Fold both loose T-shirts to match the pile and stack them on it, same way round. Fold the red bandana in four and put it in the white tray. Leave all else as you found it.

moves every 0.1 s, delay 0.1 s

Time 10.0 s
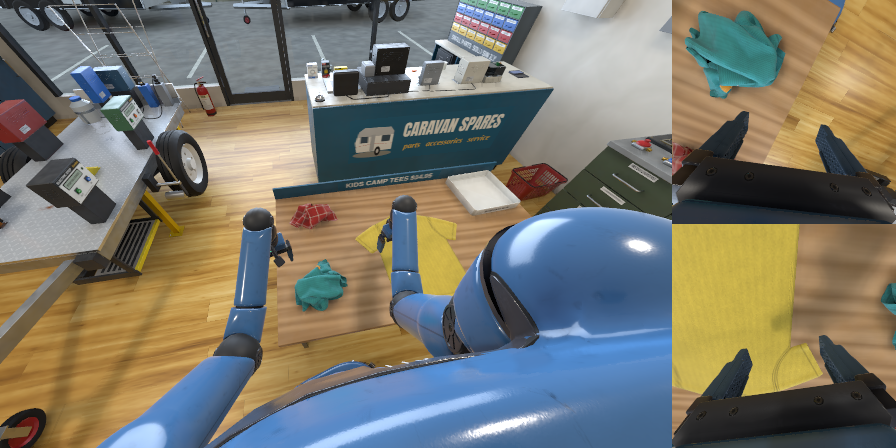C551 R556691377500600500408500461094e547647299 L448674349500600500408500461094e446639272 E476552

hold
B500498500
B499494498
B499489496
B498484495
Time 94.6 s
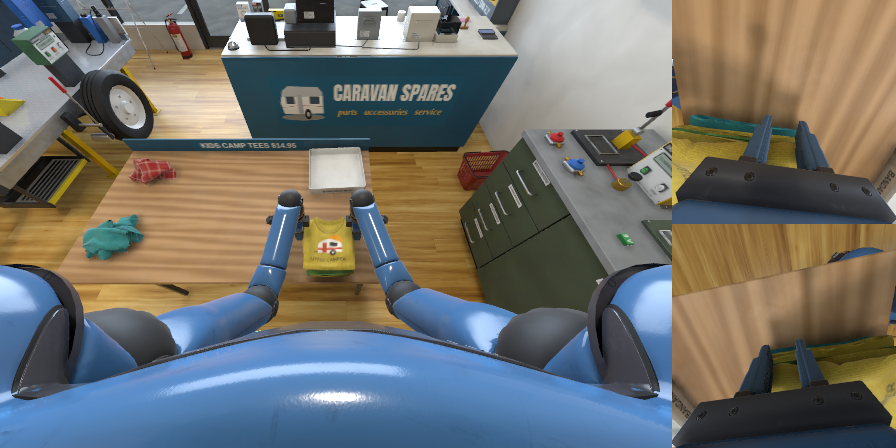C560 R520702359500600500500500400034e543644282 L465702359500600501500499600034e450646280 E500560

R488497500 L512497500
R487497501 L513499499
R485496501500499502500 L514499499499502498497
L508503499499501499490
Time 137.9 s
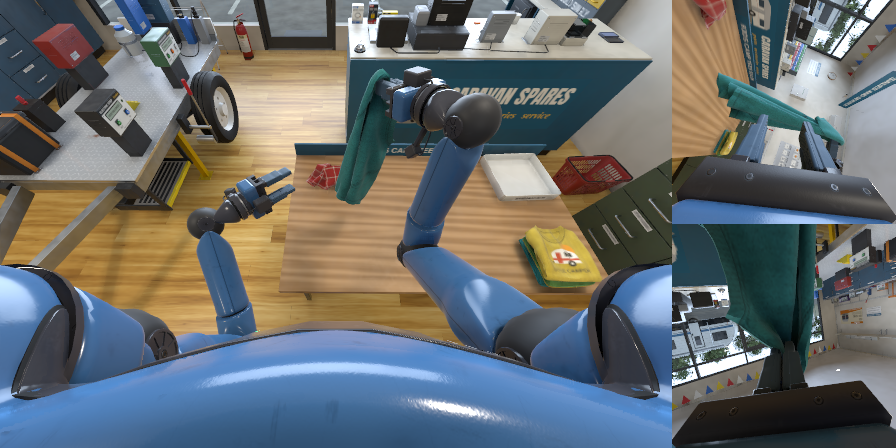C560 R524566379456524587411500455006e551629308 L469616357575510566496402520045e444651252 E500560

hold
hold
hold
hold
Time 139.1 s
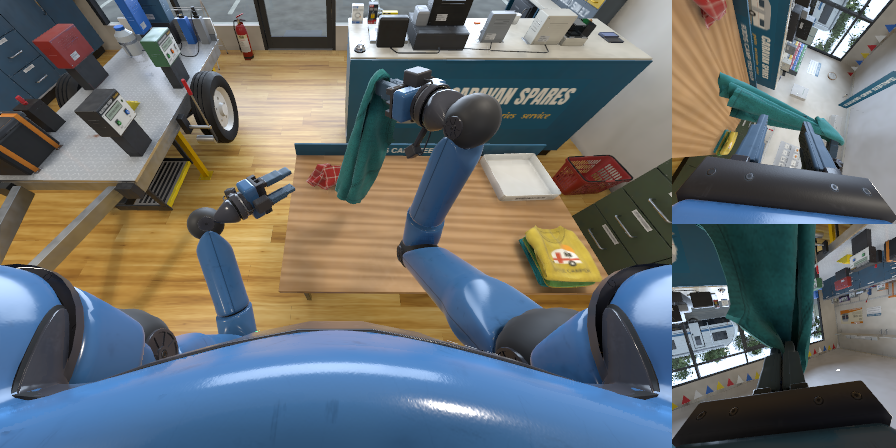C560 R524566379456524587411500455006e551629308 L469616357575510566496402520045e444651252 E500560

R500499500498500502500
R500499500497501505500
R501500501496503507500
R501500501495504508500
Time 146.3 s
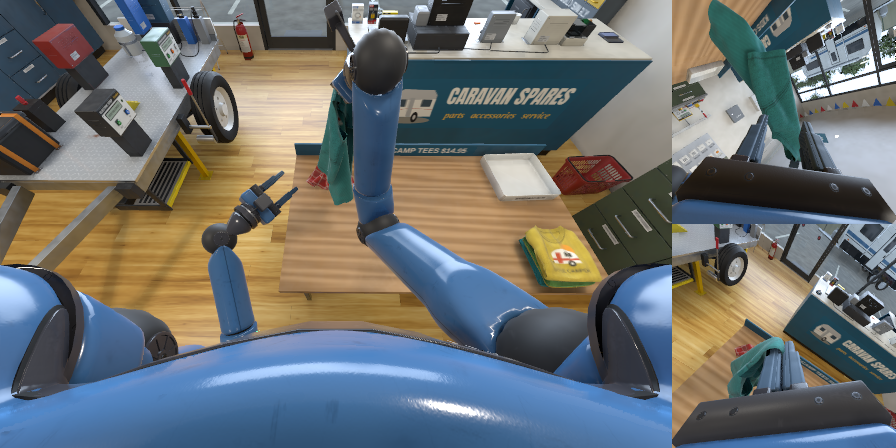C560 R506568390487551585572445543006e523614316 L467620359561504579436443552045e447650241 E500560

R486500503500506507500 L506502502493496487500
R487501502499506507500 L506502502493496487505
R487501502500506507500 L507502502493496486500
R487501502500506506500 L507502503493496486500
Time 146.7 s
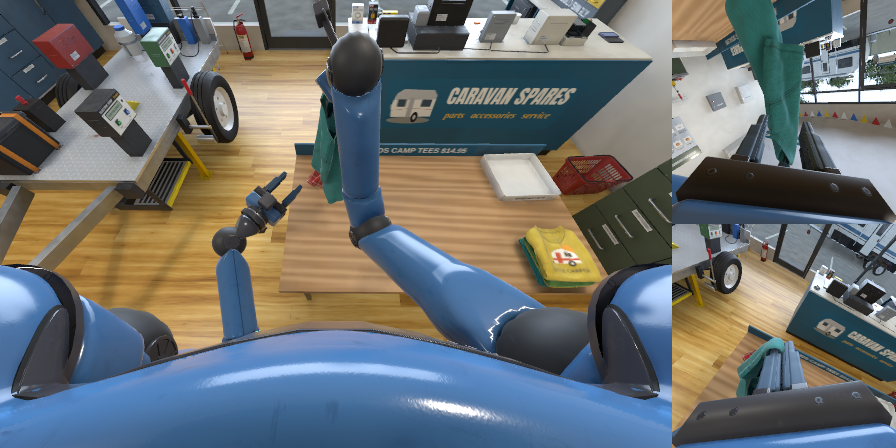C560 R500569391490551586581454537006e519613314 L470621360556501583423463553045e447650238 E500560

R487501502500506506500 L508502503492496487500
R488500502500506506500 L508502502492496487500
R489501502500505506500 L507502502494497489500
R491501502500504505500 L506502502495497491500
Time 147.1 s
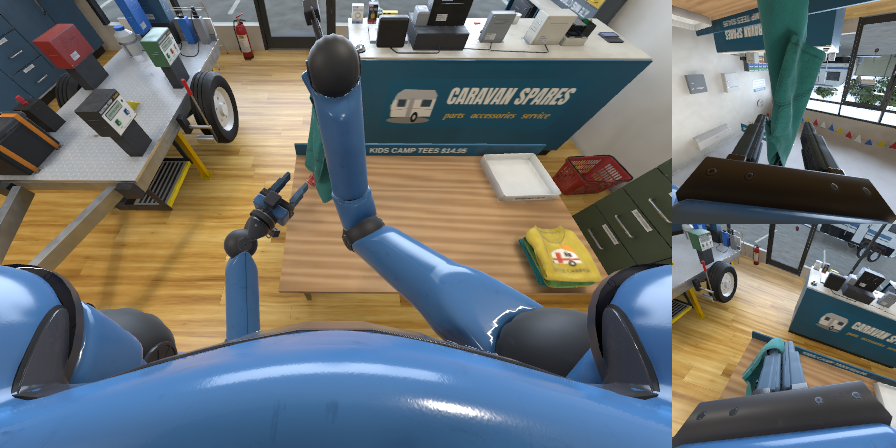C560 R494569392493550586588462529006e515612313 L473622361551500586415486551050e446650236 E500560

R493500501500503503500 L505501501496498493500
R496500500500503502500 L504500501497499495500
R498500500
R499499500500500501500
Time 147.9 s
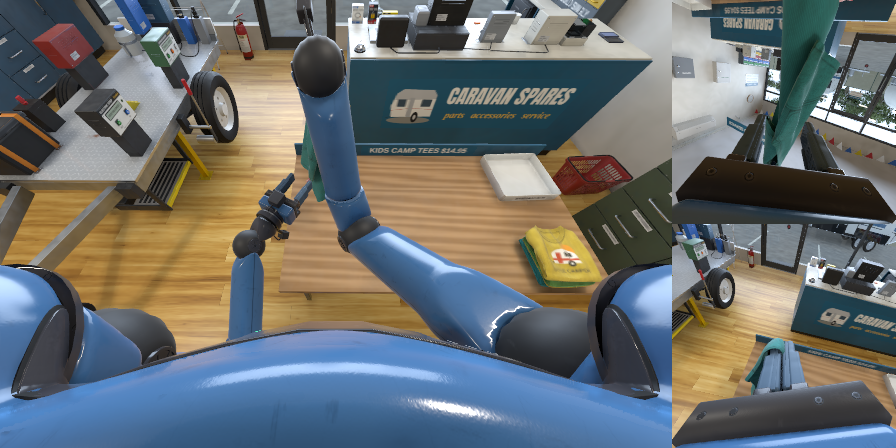C560 R491570393495550587592468524006e513612312 L475623362548500588412500548050e445650235 E500560

hold
hold
hold
hold
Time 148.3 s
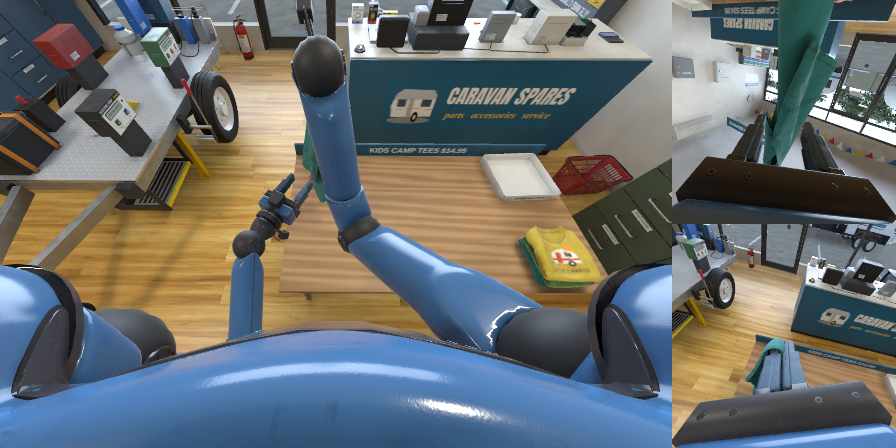C560 R491570393495550587591468524006e513612312 L475623362548500588412500548050e445650235 E500560

hold
hold
hold
hold
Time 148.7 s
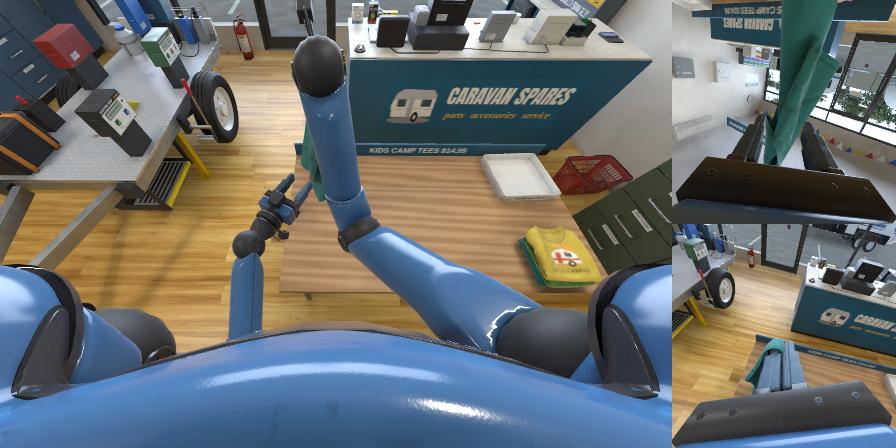C560 R491570393495550587591468524006e513612312 L475623362548500588412500548050e445650235 E500560

hold
hold
hold
hold
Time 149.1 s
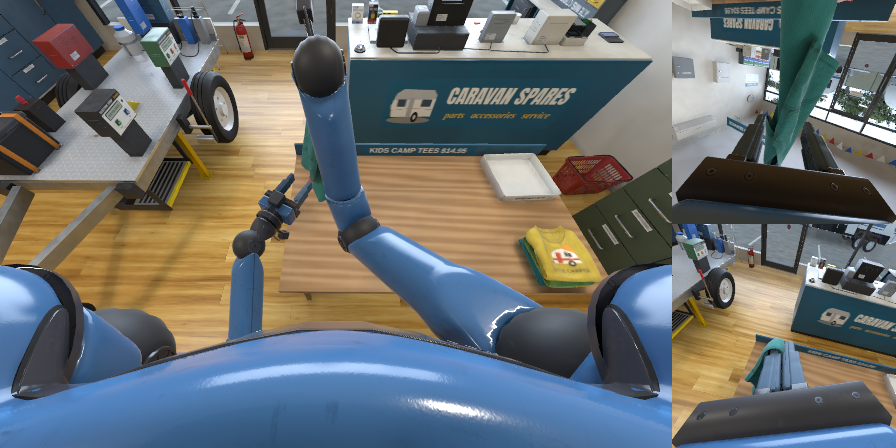C560 R491570393495550587591468524006e513612312 L475623362548500588412500548050e445650235 E500560

hold
L502499503500499500500
L504497505500497500500
L507496508500496500500
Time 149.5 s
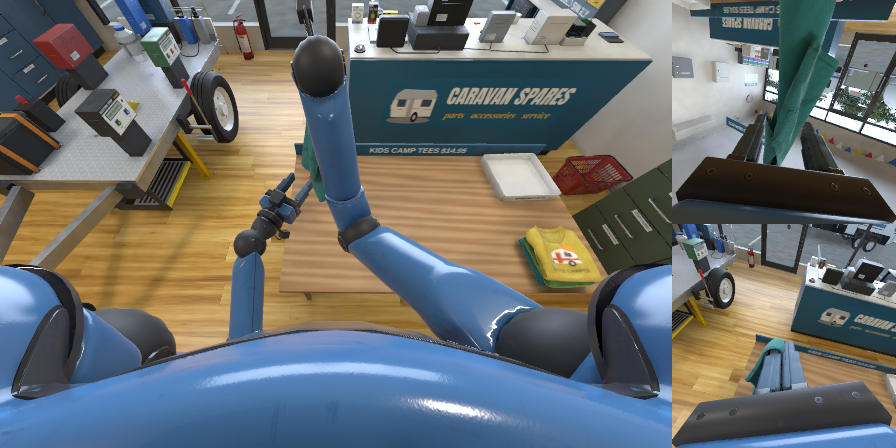C560 R491570393495550587591468524006e513612312 L476622363547500588412500547050e445650236 E500560

L508494510500495500495
L509494512500495500500
L508494512500495500500
L508494512500494500500
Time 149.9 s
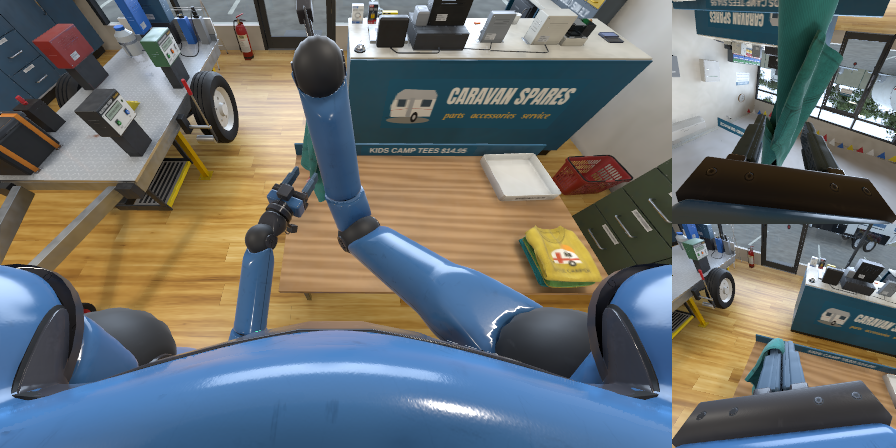C560 R491570393495550587591468524006e513612312 L479620368541500591409500541048e444650240 E500560

L508494512500494500495
L507496512500494500500
L506497513500494500500
L506497514500495500500
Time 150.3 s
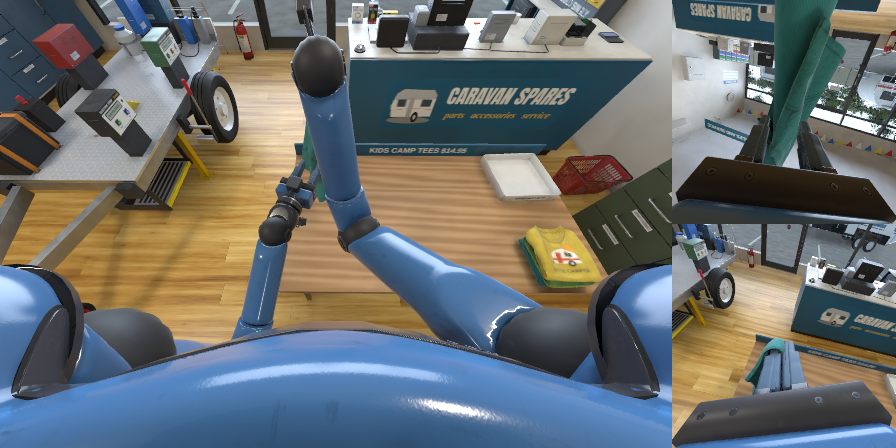C560 R491570393495550587591468524006e513612312 L483618373532500595405500532040e444651246 E500560

L506499515
L505500515500499500500
L505500514
L505499514
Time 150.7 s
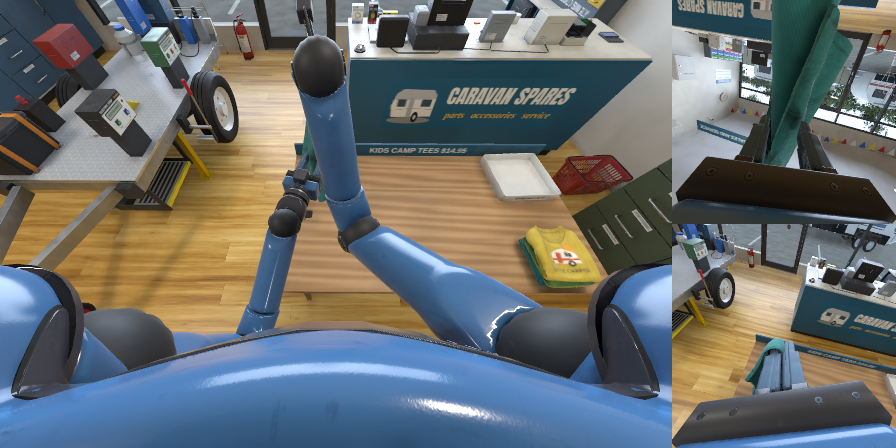C560 R491570393495550587591468524006e513612312 L485618380529500596404500529040e446651253 E500560

L504499514
L502500512
L501500509
hold
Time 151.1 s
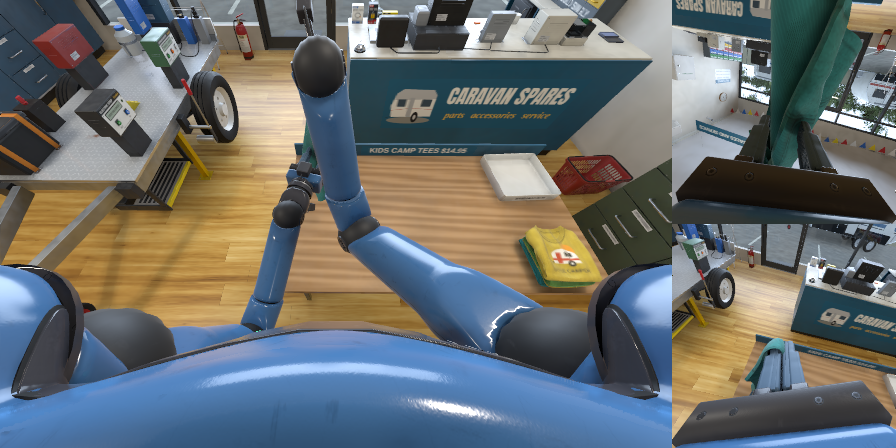C560 R491570393495550587591468524006e513612312 L487618386529500596404500529040e448650259 E500560

hold
hold
L500499500
hold
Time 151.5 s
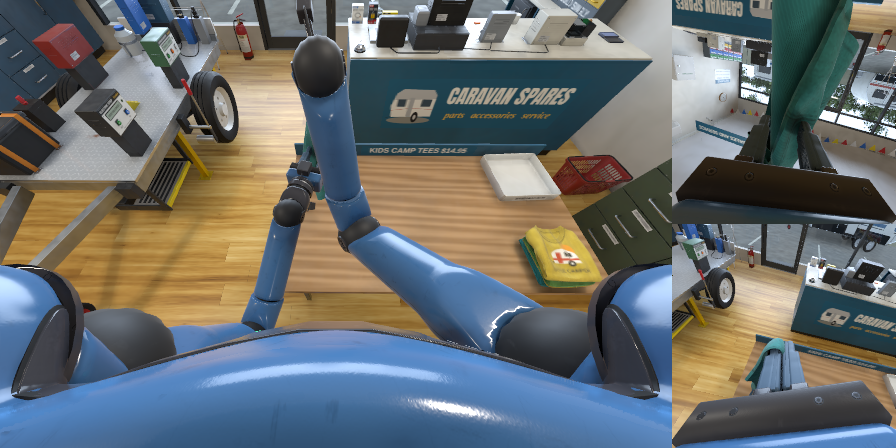C560 R491570393495550587591468524006e513612312 L487618386529500596404500529040e448650260 E500560

L500500500500500500490
L500500500
hold
hold
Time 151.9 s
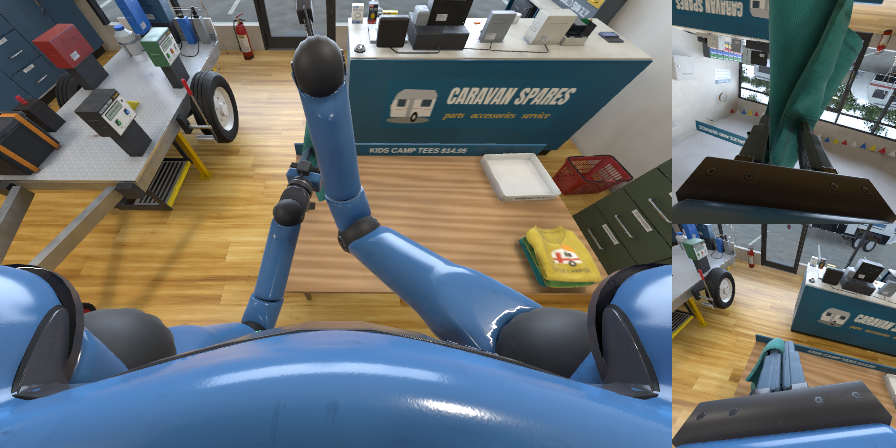C560 R491570393495550587591468524006e513612312 L487618386529500596404500529035e448650260 E500560

hold
hold
L500499500500500500490
hold
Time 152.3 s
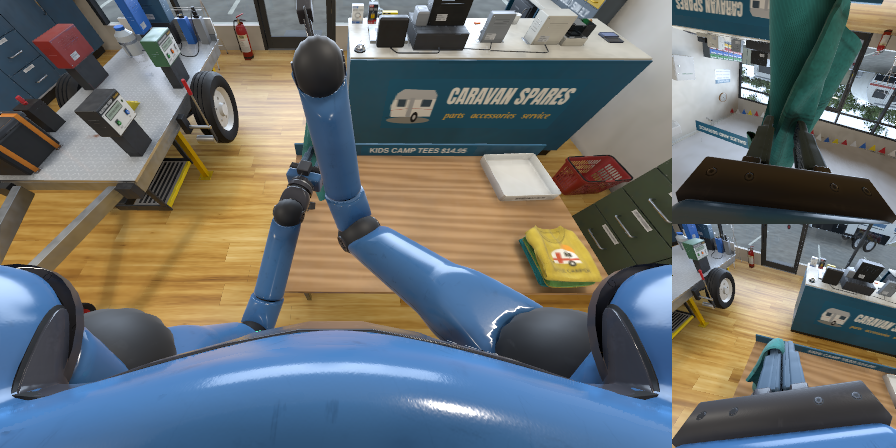C560 R491570393495550587591468524006e513612312 L487618386529500596404500529023e448650260 E500560

hold
L500500500
L500500500500500500490
hold
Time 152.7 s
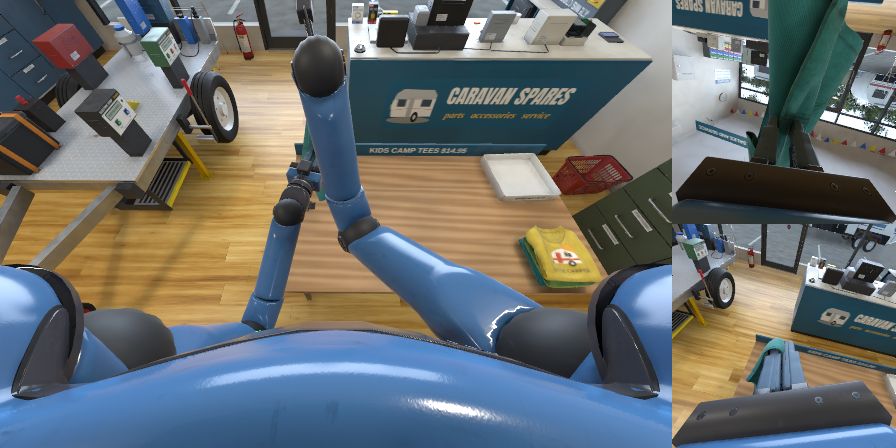C560 R491570393495550587591468524006e513612312 L487618387529500596404500529010e448650260 E500560

L499499500
hold
L500500500500500500495
L500500500500500500495
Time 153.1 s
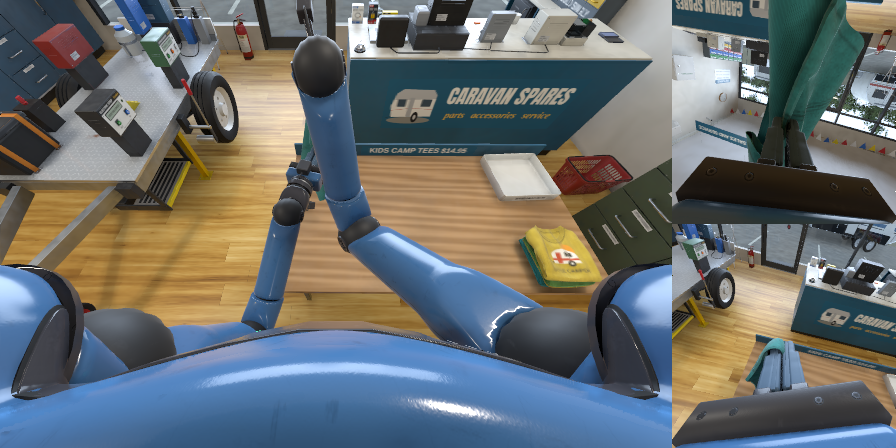C560 R491570393495550587591468524006e513612312 L486618387529500596404500529004e448650260 E500560

hold
hold
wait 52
R502499499500499499500 L499498500500500502500
R504498499500498497500 L498497501501500504500
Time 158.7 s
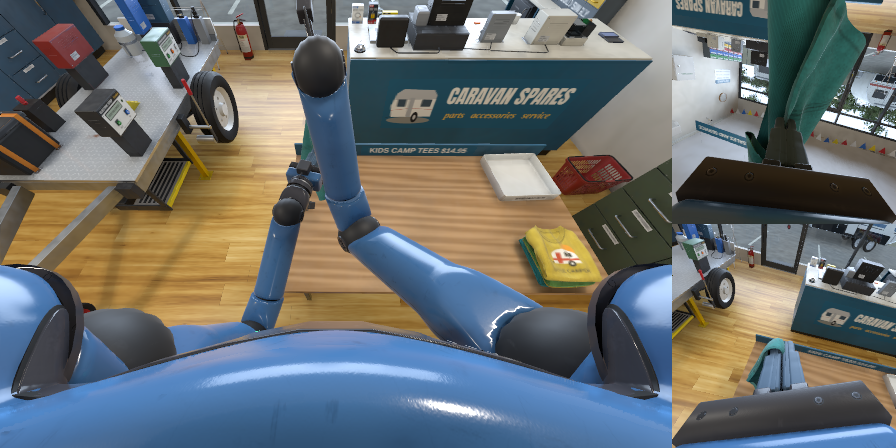C560 R491570393495550587591468524006e513612312 L486618387529500596404500529003e448650260 E500560

R507498499500498496500 L498496501501500506500
R509497499501497495500 L497495500501500508500
R511497499501495494500 L496492500501500511500
R513496499501494493500 L495491501501500513500
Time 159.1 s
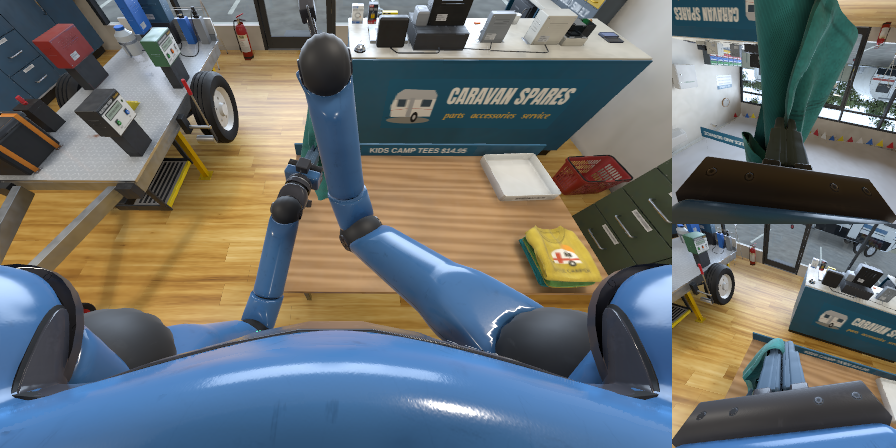C560 R493569393495550587588462527006e514612313 L485616387529501596405491529003e449650261 E500560

R515496499501494492500 L495490501501500514500
R515497498501495492500 L495490501501500514500
R514497498501495493500 L495490501501500514500
R514497498501494492500 L496490501501500514500
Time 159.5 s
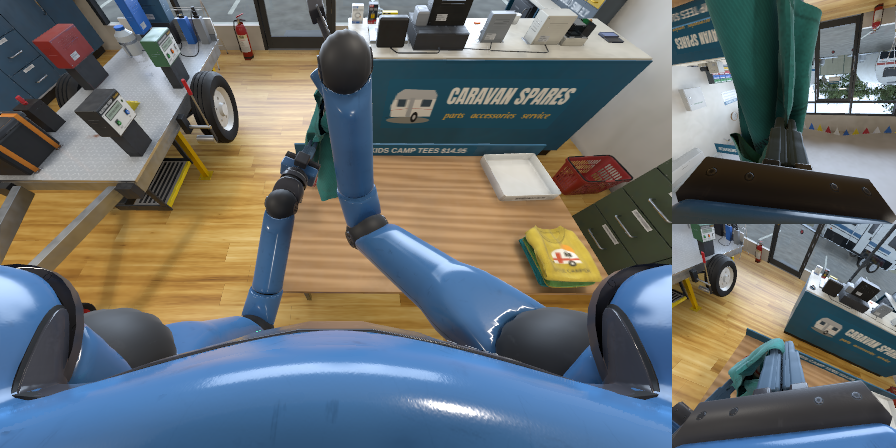C560 R499568392493549587581452534006e518612314 L483612388528506596409471528003e449649265 E500560

R515497498501494492500 L496489501501500514500
R515497498502494492500 L497488501501501513500
R515498498502494492500 L497488501501501513500
R515498498502494491500 L498488501501501514500
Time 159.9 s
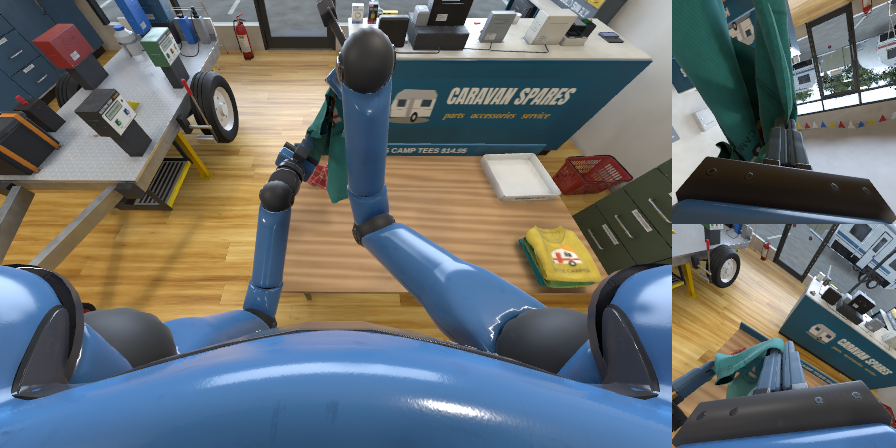C560 R507566391491548587570441540006e524613316 L481607388527510596418450529003e450648270 E500560

R515498499503494491500 L498487501500502514500
R514499498503494491500 L498486501500502514500
R515499498503494491500 L499487501501502514500
R515500498503494491500 L500487501501502513500
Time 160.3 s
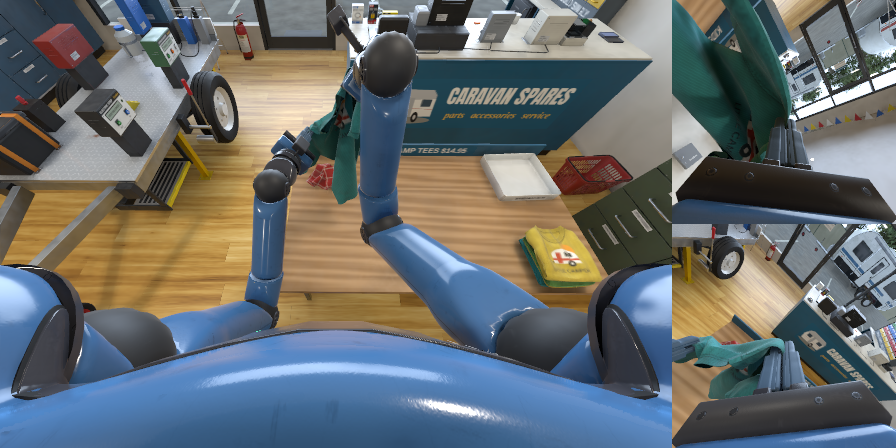C560 R512566391489547588558431543006e527615317 L480602389527515595430435530003e451647275 E500560

R515501498503494491500 L500487501500501513500
R514502498503494491500 L501487501500501514500
R514502498503494491500 L502486501501502514500
R514504498503494491500 L502486500501502514500
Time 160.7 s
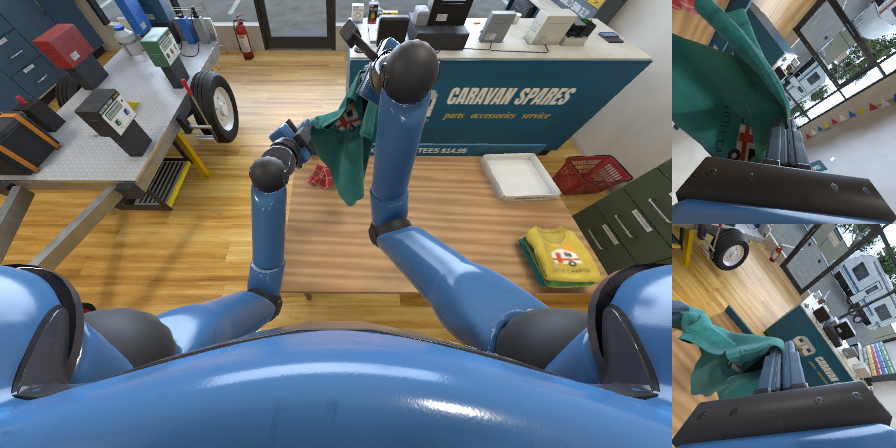C560 R519567390487544589542421545006e534618316 L481596389526520595448420531003e453644283 E500560

R514505498504494491500 L502487500500502513500
R514506499504494491500 L503486500500502513500
R514508499504495490500 L504486500500503514500
R514508498504495490500 L505487500500503514500
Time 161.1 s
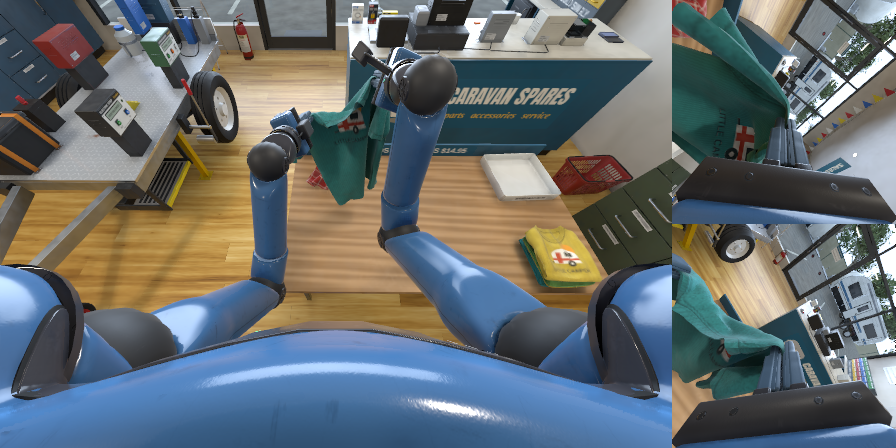C560 R525569389485542590528415544006e539621315 L482591390524524594464412531003e455641289 E500560

R513510498504495490500 L505487500500503513500
R513511499504495491500 L505487499499503513500
R512512499504495491500 L506488499499503513500
R511512499504495490500 L506489499500503513500
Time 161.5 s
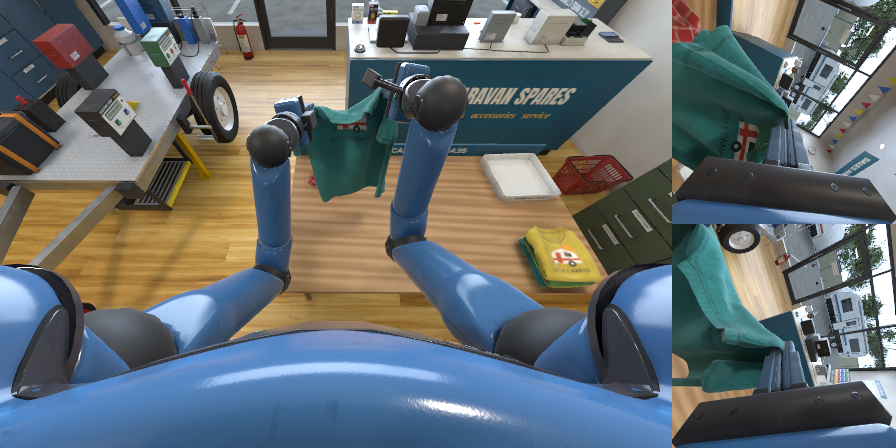C560 R531573389484538591512409540006e544626310 L484585390523529593484407533003e459637296 E500560

R510511499504495491500 L505490500500502512500
R508509499504496493500 L504491500500502510500
R506507499502497495500 L503493499500501507500
R504505499501498497500 L502496499500501505500
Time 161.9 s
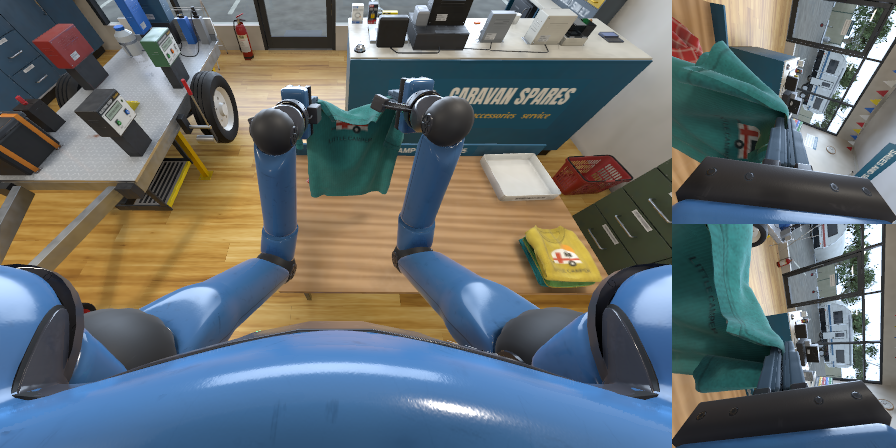C560 R535579389482535592496406535006e549632304 L486580389521533592504406533003e463632302 E500560

L501497500
L500499500
hold
hold
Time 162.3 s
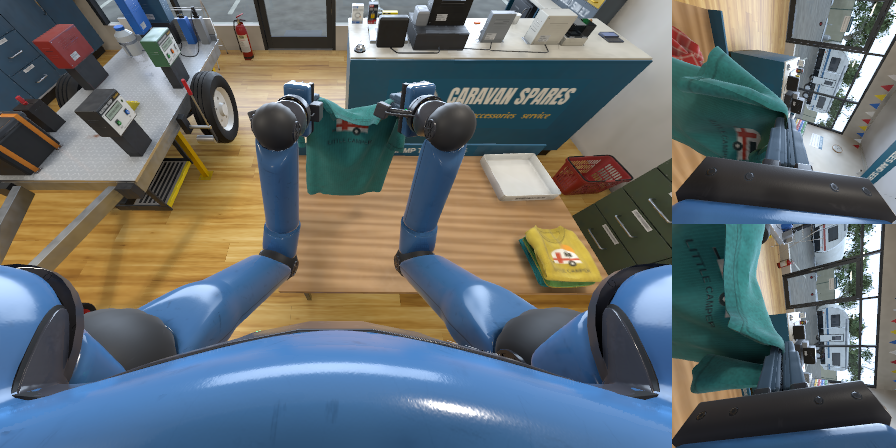C560 R536580388482535592494406534006e549633303 L487579389521534592507406533003e463632302 E500560

hold
hold
hold
hold
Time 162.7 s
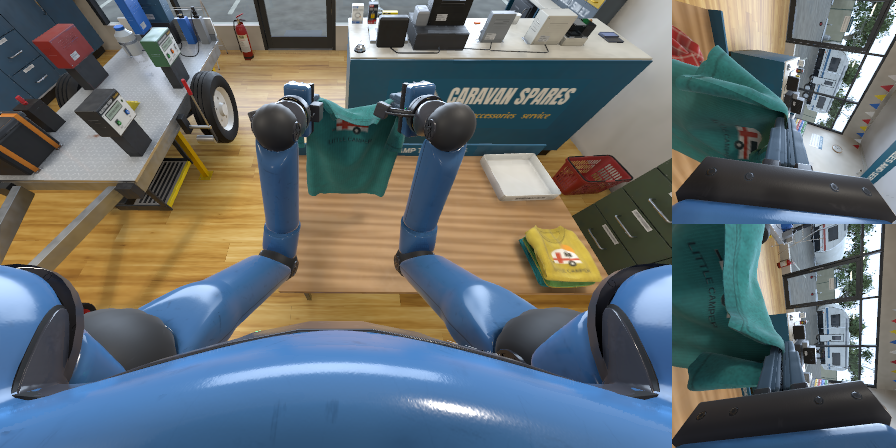C560 R536579388482535592494406534006e549633303 L487580389521534592507406533003e463632302 E500560

hold
hold
hold
hold
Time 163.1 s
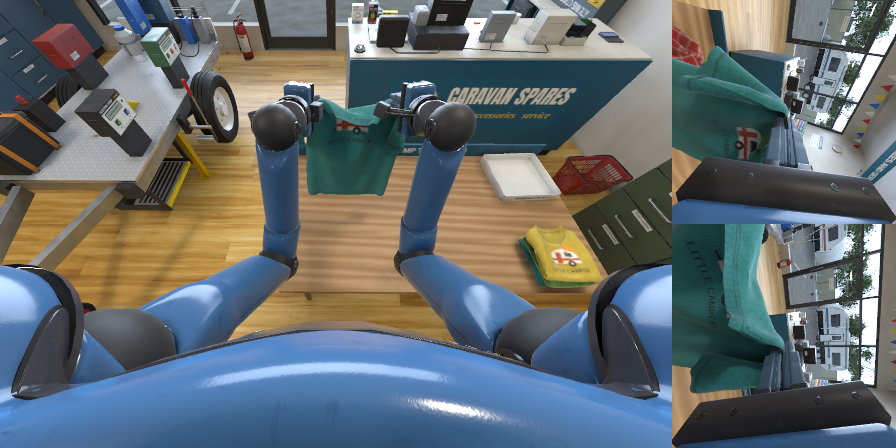C560 R536579388482535592494406534006e549633303 L487580389521534592507406533003e463632302 E500560

B500495500
B500487500
B500479500
B500471500
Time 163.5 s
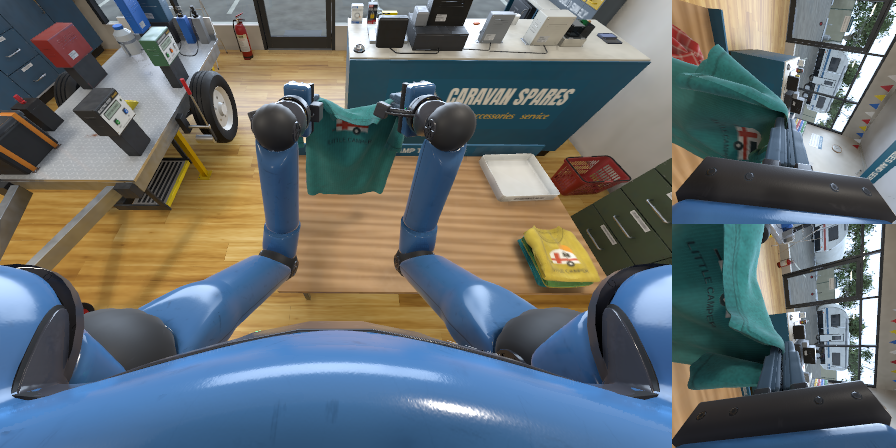C560 R537579388482535592493406534006e551633303 L487580389521534592507406533003e465632302 E500560

B500463499
B500457499
R503500500 B500452500
B499448500
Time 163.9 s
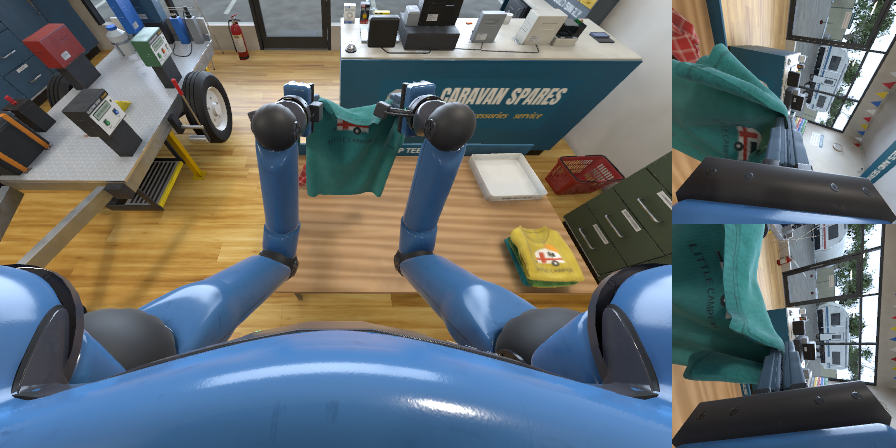C560 R536579388482535592494406534006e549633303 L487580389521534592507406533003e463632302 E500560

B499445499
B500442499
B500441500
B500441500
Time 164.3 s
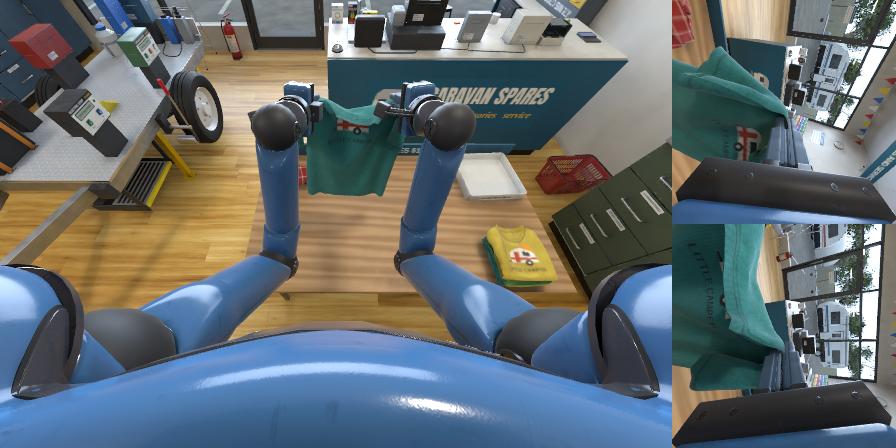C560 R536579389482535592494406534006e550633303 L487580389521534592507406533003e464632303 E500560

B500442499
B500445499
B499449500
B499454500
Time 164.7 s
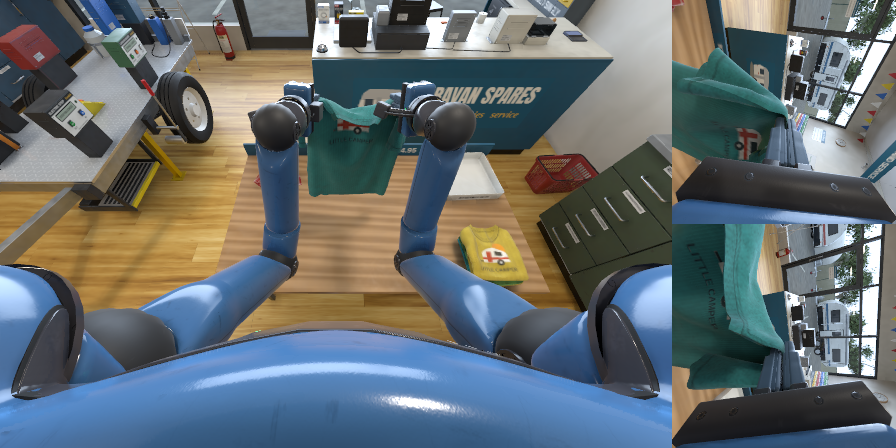C560 R536580389482535592494406534006e548633303 L487580389521534592507406533003e462632302 E500560

B500460500
B500466499
B500473499
B500482500
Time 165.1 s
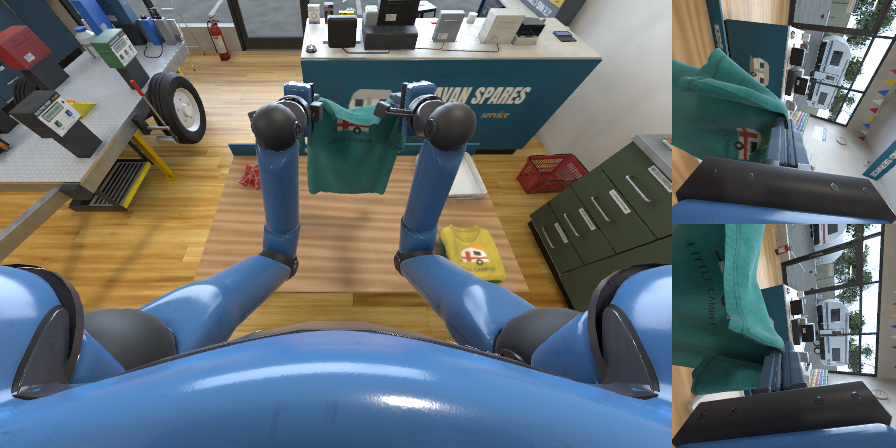C560 R536580389482535592494406534006e548633303 L487580389520534592507406533003e462632303 E500560

B500490500
hold
R496499499501500499500
R497499499
